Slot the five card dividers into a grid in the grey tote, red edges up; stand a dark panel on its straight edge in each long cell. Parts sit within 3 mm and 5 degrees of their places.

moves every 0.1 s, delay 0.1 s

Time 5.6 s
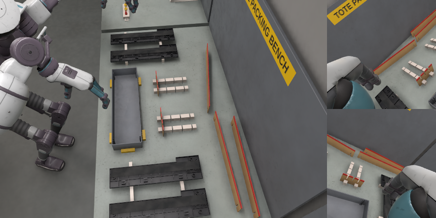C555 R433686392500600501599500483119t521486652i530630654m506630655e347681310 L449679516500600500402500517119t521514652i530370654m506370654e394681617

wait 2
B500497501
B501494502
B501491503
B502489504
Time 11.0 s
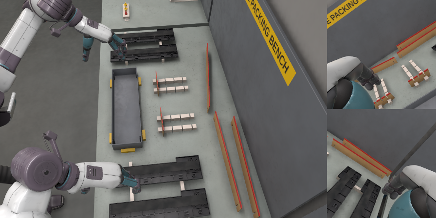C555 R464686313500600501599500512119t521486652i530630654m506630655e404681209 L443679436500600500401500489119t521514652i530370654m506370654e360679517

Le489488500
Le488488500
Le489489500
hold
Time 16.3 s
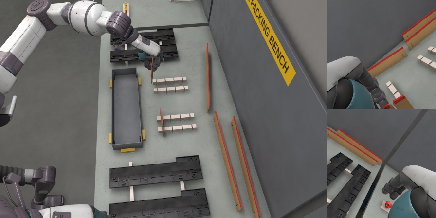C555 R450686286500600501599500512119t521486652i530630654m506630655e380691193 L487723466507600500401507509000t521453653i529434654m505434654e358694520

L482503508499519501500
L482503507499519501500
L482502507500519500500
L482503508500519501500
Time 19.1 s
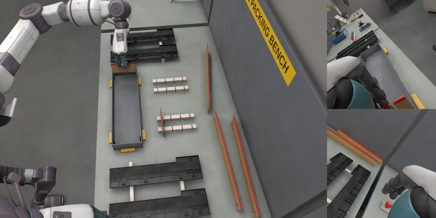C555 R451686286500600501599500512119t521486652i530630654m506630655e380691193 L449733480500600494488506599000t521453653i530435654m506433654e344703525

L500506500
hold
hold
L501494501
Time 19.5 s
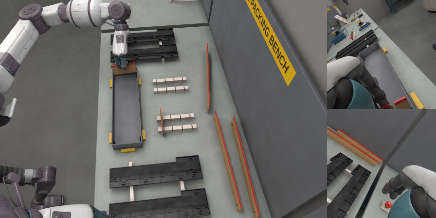C555 R450686286500600501599500512119t521486652i530630654m506630655e380691193 L449734480500600494488506599000t521452653i530435654m506433653e343703525

L501487501
L500484500
L500485499
L500491499
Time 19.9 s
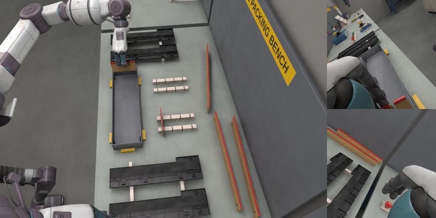C555 R451686286500600501599500512119t521486652i530630654m506630655e380691193 L449729480500600494488506599000t521452653i530435654m506433654e344703525

L500497500
hold
hold
L501503500500499502500
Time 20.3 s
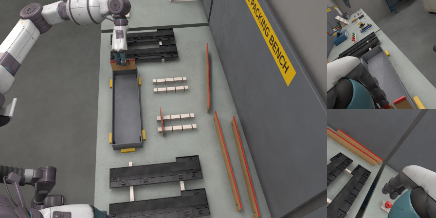C555 R451686286500600501599500512119t521486652i530630654m506630655e380691193 L449728480500600494488506599000t521452653i530435654m506433654e345702525

L502506501500497504500
L503510501
L502512501500499501500
L500513500t502488496e498499501
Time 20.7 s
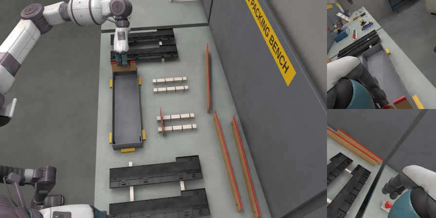C555 R451686286500600501599500512119t521486652i530630654m506630655e380691193 L450731480496600494485506599000t521452653i530435654m506433654e346703525

L499512500
hold
L500503500
hold
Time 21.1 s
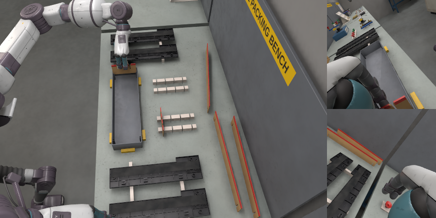C555 R451686286500600501599500512119t521486652i530630654m506630655e380691193 L450735480496600494485506599000t521452653i530435654m506433654e345703525

hold
L500509500
L500519500
L500524501
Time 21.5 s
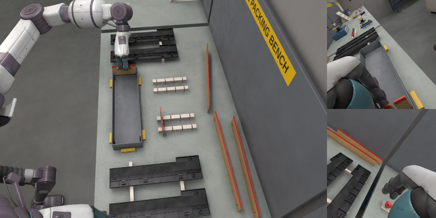C555 R450686286500600501599500512119t521486652i530630654m506630655e380691193 L450738480496600494485505599000t521452653i530435654m506433654e345703525

L500521501t501491497i500507498m500503499
L500512499t500497499i500502499m500501499
Lt500501500i500500499m500499500
Li500499500
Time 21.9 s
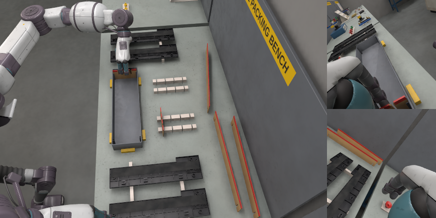C555 R451686286500600501599500512119t521486652i530630654m506630655e380691193 L450744480496600494485506599000t521453653i530434654m506433654e344705525

Lt500501500i500499500m500499500
Lt500501500i500499500m500499500
Lt500503500i500497500m500497500
Lt500503500i500497500m500497500
Li500496500m500496500
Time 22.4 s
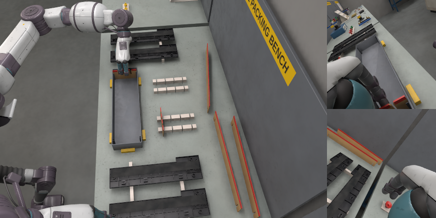C555 R451686286500600501599500512119t521486652i530630654m506630655e380691193 L450745480496600494485506599005t521456653i530431654m506430654e344705525

Li500497500
L500493500
L500482500t500502500
L504471495501497500500i500499500
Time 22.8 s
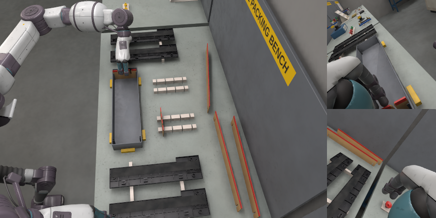C555 R451686286500600501599500512119t521486652i530630654m506630655e380691193 L450743480496600494485506599010t521457653i530428654m506427654e344705525

L509465488501492500500m500499500e506489499
L514472479500488500500t500500501i500499501
L518488473500484500500i500499501
L520501470500482499500
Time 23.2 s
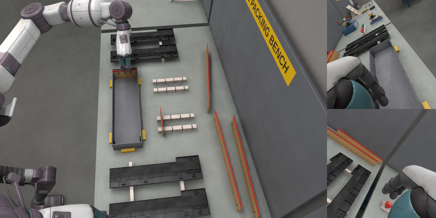C555 R450686286500600501599500512119t521486652i530630654m506630655e380691193 L453731475497600494475505597012t521458653i530427654m506426654e346702524

L521504469500481498500
L521504469499481498500
L520503468499481498500e506496499
L520503468500481498500e509494497
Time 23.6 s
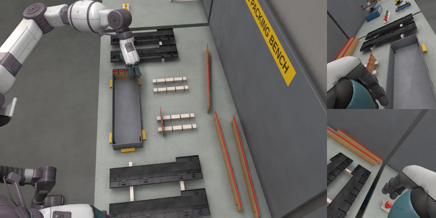C555 R451686286500600501599500512119t521486652i530630654m506630655e380691193 L462732462498600494450505586012t521458654i530426655m506426654e349701524

L521503469500481498500e511494497
L521504469500481498500e514494496
L521503468500482498500e516492494
L521504468500482498500e519494494
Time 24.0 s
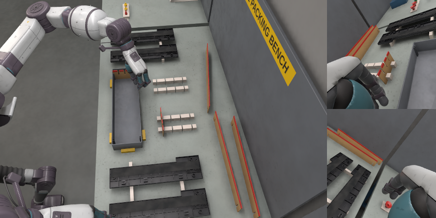C555 R451686286500600501599500512119t521486652i530630654m506630655e380690193 L473733447501600494425505566012t521458654i530426655m506426654e355698522

L521504468500481498500e523493491
L520504468501481498500e524490490
L521503469501481498500
L521503468501481499500
